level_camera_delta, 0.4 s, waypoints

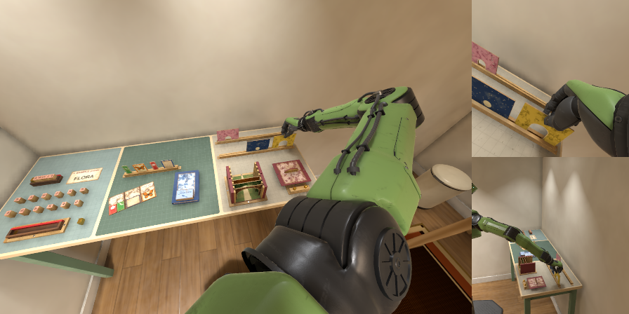R 252 577 648, -13 99 11, -20 -13 97, 0, tips 15 41 124, 24 54 125, 6 54 125, -10 41 57. Base. Head -43 49. Camera 680, 0 76 65, 100 0 0

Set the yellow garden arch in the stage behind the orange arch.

R500451500499500502500t501517493i498491496m500494497r500502498 B500500500
